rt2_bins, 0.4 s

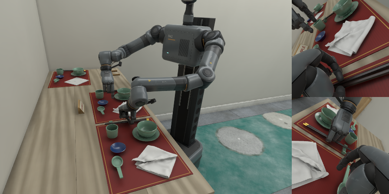R 586 -123 877, 0 0 -100, 53 85 0, 36, tips 17 10 124, 27 82 125, 6 43 75, -13 41 66. L 621 82 793, 4 -2 -100, 15 99 -2, 3, tips 17 -31 108, 25 -55 109, 6 -45 64, -14 -43 56. Base. Camera 1142 703 1319, -65 -63 -42, -71 71 5

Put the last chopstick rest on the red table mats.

0 128 128 128 128 128 128 158 128 128 128 128 128 128 128 128 128 128 128 128 128 128 126 128 128 127 239 127 133 129 128 123 130 128 128 128 128 128 128 128 128 128
